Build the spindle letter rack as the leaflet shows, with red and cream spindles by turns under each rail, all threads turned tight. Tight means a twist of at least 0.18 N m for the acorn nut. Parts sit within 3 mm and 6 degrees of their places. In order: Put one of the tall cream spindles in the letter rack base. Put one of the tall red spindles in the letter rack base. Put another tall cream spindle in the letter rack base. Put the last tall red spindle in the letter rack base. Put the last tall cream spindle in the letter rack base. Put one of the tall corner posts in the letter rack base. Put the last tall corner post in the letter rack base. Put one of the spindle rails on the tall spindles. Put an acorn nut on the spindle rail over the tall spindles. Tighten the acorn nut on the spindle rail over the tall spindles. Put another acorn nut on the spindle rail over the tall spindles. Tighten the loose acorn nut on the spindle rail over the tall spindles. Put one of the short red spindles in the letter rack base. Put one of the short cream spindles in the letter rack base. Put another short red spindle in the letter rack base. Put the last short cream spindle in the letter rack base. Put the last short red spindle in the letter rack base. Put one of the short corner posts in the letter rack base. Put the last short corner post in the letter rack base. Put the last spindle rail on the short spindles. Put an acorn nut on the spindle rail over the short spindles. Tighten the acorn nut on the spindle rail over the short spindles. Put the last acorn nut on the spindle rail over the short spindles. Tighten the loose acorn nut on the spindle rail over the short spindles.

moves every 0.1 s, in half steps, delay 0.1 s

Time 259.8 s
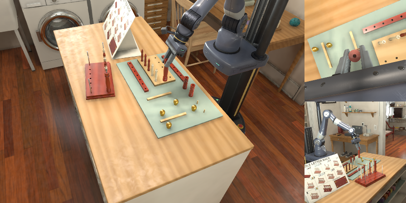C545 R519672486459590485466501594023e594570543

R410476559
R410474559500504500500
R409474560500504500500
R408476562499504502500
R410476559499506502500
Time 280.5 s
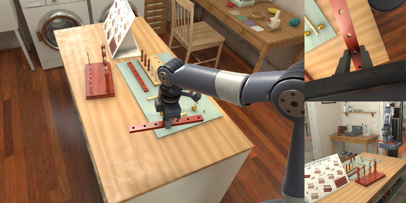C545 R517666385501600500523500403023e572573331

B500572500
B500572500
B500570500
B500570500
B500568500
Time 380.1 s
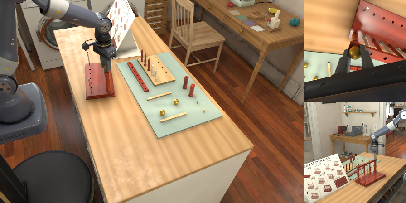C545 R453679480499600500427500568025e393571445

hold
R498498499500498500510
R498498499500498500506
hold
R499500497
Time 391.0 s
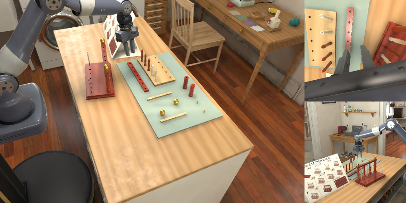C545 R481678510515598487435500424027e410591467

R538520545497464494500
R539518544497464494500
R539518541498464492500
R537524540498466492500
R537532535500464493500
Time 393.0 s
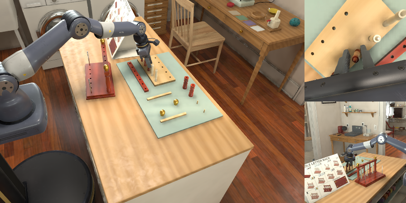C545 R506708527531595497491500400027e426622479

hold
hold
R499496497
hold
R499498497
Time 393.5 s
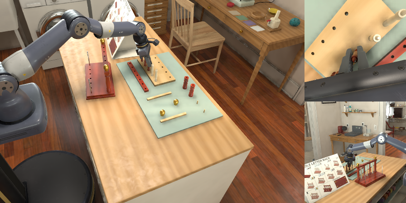C545 R506708527532595497491500400012e425622479

hold
hold
R499470497
R498442496
R490418497502498501500
R479410497499494502500
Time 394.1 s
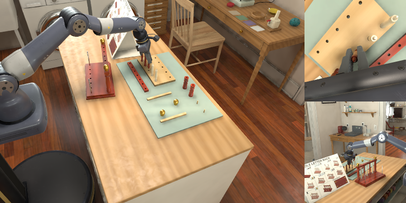C545 R506700527532595497491500400012e424618478

R456410496500492500500
R431420495500492500500
R412436493500494500500
R401452491500494500500
R394462492500492500500
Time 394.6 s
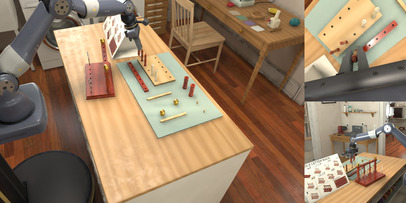C545 R489679527532595500498500400012e413598473

R392462491499492502500
R397464491499492502500
R396466493502492501500
R391466492502492501500
R392468491499492502500
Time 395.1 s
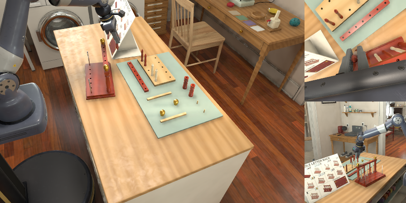C545 R460669526533595503506501400012e394579465

R394478492499494502500
R396494493500494500500
R400522493500492500500
R411548494499492502500
R433576496500492500500
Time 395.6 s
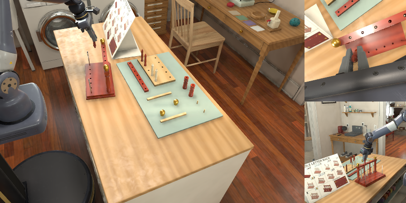C545 R431669525532594504513500401012e378570458

R458594497502492501500
R476604498502492501500
R489602498502492501500
R497584498500494500500
R501560498500496500500
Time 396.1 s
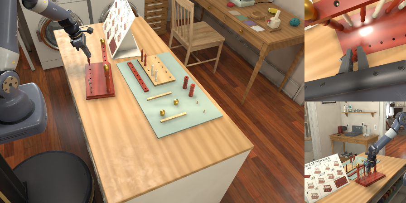C545 R422697525532595507520500402012e380577470

R501530498
R499508497
hold
hold
hold
hold
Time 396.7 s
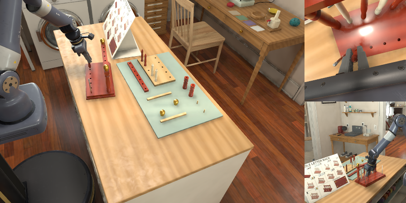C545 R422702525532595507521500402012e381579473

R501498498
R504498498
R502498497
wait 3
R499500497
R498506496
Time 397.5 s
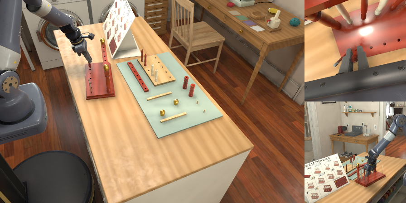C545 R422701525532595507521500402012e381579473

R498510496502500501500
R498510496
R499508495
R499508497
R501510498
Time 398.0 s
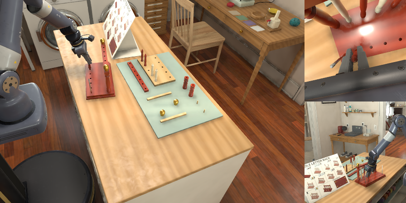C545 R422704524531595508521501402012e382580474

R501510498
R499510497
R499510497
R501508498
hold
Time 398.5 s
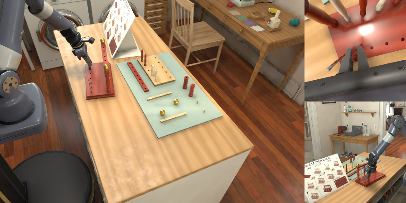C545 R422707524531595508521501402012e383581475

R501498498
hold
hold
hold
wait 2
R499500497500500500513
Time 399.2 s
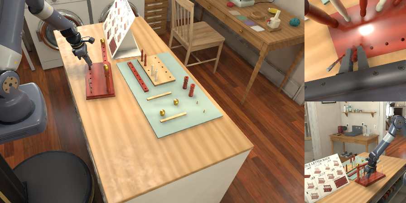C545 R422707524531595508521501402012e383581475

hold
hold
hold
R501496498
R501480498
R499460497
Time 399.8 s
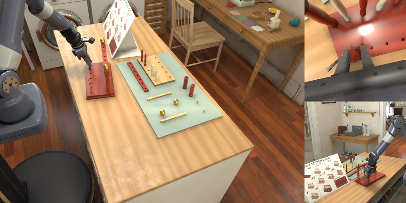C545 R422707524531595508521501402025e383581475

R499442497
R499428497
R506416497499500502500
R519410495
R548422493499502502500
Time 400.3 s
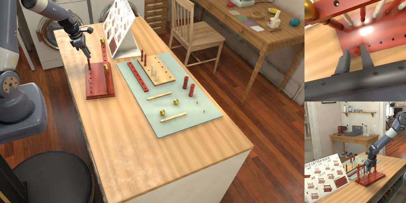C545 R422690524531595508521501402025e378574465

R577442491498502503500
R598470490
R608490489501502503500
R608500489501502503500
R611502488499502502500
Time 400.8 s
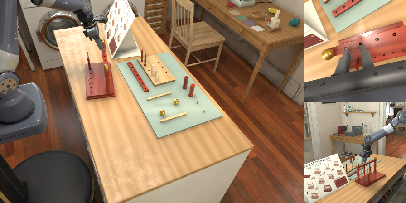C545 R447677522528596507520501402025e389575461

R610502490499502502500
R610502490499502502500
R608500489
R608500489500502500500
R608502489499502502500
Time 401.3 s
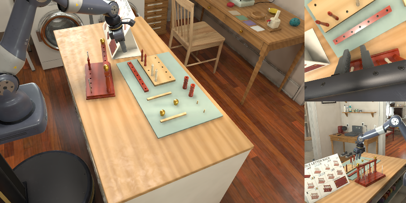C545 R475678519526596506518501402025e403584464

R607508491
R600526491499502502500
R586550492
R558562496
R529560498500500500500
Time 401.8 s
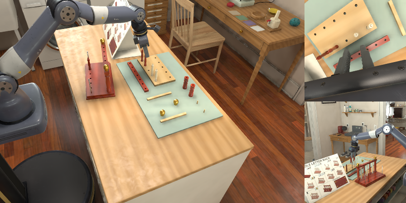C545 R503685516523597504517500401025e422603468

R510536499
R503514499
hold
hold
hold
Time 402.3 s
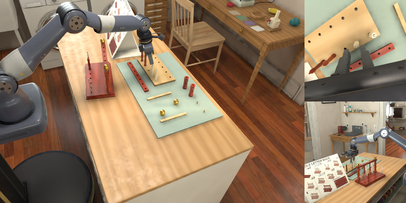C545 R507694516523597504517500401025e426610470

hold
hold
R497498498
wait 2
R509528496
R518560497
R517568498
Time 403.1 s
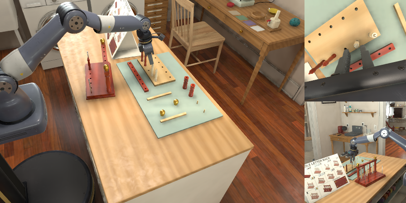C545 R508698516523597504517500401025e428614470

R513554501
R507528500
hold
hold
R499498497500500500475
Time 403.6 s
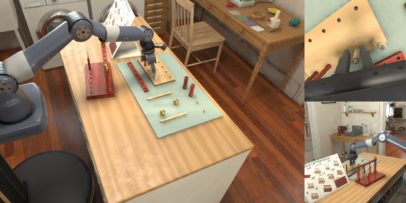C545 R511708516523597504517500401025e430620471

hold
hold
hold
hold
hold
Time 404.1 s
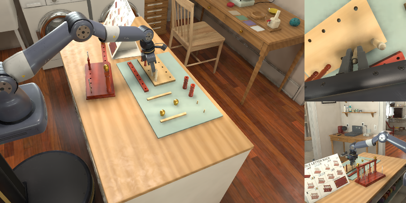C545 R511708516523597504517500401012e430620471

R497470498
R497442498
R490422497
R481416496
R461414496
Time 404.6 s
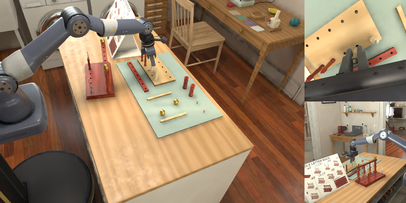C545 R509693516523597504517500401012e427611470

R439422494
R420438495500498500500
R406454494
R400464493
R400466493
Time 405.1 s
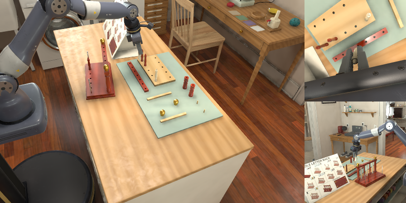C545 R490678516524597504518500402012e414593466

R400468493501498503500
R400468493
R400468493
R399468495
R399472495500498500500
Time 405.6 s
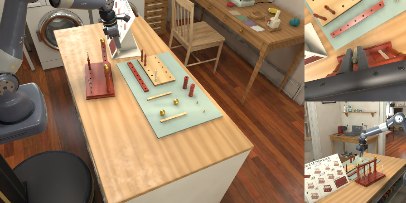C545 R462670515523597505518500402012e395577459

R399478495
R397490494
R399508495
R411534494499498502500
R424560495
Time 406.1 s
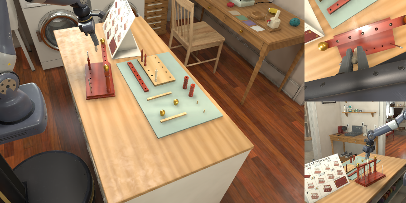C545 R434668515524597505520500402012e379569452

R448580498
R464594498502498501500
R482596499
R494594499
R498578499
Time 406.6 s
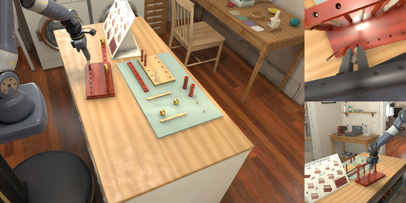C545 R423692514523597505521500402012e380572460

R499556497
R499526497
hold
R501498498500498500500
hold
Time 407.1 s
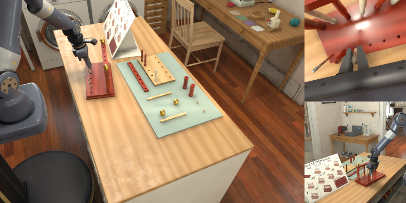C545 R423702514523597505521500402012e384577468

hold
hold
hold
hold
R501500498
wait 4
R501502498
R501506498
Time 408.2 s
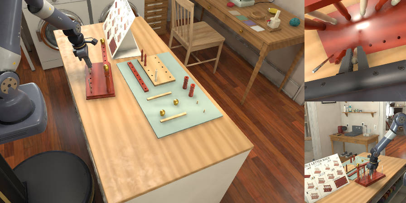C545 R424703515523597505522500402012e385577468

R501508498
R499508497
R499510497
R499510497
R501510498
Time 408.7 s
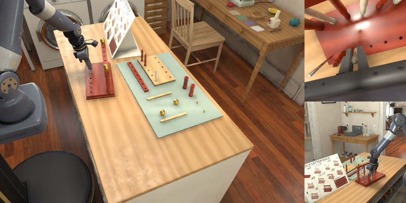C545 R424706515523597505521500402012e385578469

R501510498
R499508497
R499504497
R499498497
hold
hold
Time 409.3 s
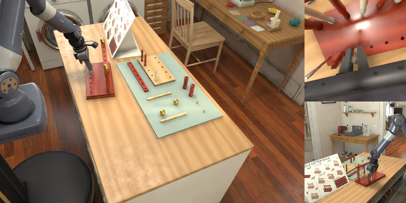C545 R424707514523597505522500402012e386579470

hold
hold
hold
R501500498500500500513
hold
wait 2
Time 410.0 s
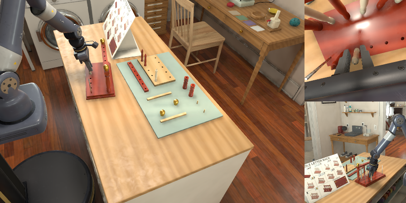C545 R424707515523597505521500402025e386579471

R499486497
R499466497
R499446497
R499432497
R503422499
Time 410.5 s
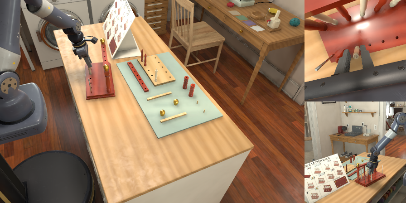C545 R424699515523597505522500402025e384576466

R511416502500498500500
R529422505500496500500
R555434516500494500500
R580454526500492500500
R591480530500494500500
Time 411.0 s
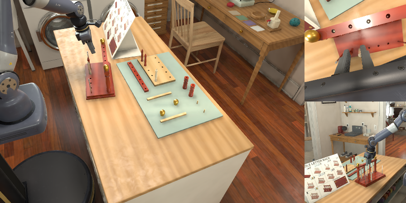C545 R433678518523597507525501403025e380571457

R596496530500494500500
R596500530500494500500
R596502530500494500500
R596502530501494498500
R598502531501494498500
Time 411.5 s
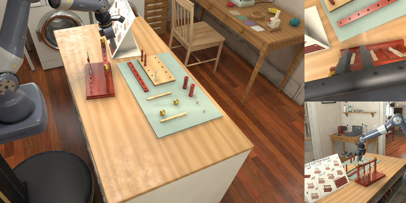C545 R460678526521597507531500405025e395580465

R596500530501492498500
R596502530501492498500
R596506530501494498500
R588524528501494498500
R574546524501494498500
